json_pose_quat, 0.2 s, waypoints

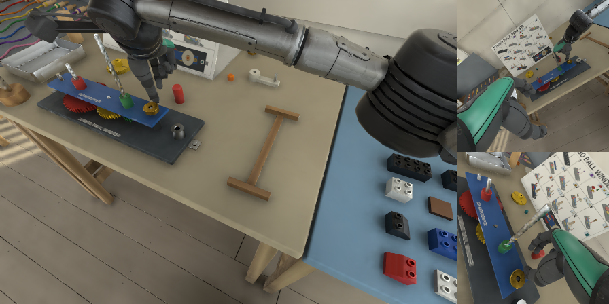R 593 153 77, 0 0 -100, 98 22 0, 34, tips 15 27 123, 24 75 125, 7 75 125, -10 40 66, -21 39 60. L 421 443 304, -5 -8 -100, -90 44 1, 70, tips 15 -4 124, 24 -89 125, 6 -89 125, -10 -40 66, -22 -39 59. Base. Head 0 34. Camera 220 0 354, 61 0 -79, 0 -100 0
{"right": {"position": [0.593, 0.153, 0.077], "rotation": [0.002, 0.624, 0.781, -0.001], "gripper": 0.034, "thumb": [0.015, 0.027, 0.123], "index": [0.024, 0.075, 0.125], "middle": [0.007, 0.075, 0.125], "ring": [-0.010, 0.040, 0.066], "little": [-0.021, 0.039, 0.060]}, "left": {"position": [0.421, 0.443, 0.304], "rotation": [0.045, 0.530, -0.846, 0.021], "gripper": 0.070, "thumb": [0.015, -0.004, 0.124], "index": [0.024, -0.089, 0.125], "middle": [0.006, -0.089, 0.125], "ring": [-0.010, -0.040, 0.066], "little": [-0.022, -0.039, 0.059]}, "base": [0.000, 0.000, 0.000], "head": [0.001, 0.601]}

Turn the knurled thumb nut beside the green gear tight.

{"right": {"position": [0.570, 0.151, 0.076], "rotation": [0.001, 0.620, 0.784, -0.003], "gripper": 0.044, "thumb": [0.014, 0.016, 0.124], "middle": [0.006, 0.075, 0.125]}, "left": {"rotation": [0.042, 0.530, -0.846, 0.023], "gripper": 0.071, "middle": [0.006, -0.090, 0.125], "little": [-0.021, -0.040, 0.059]}, "base": [0.000, -0.001, 0.000]}
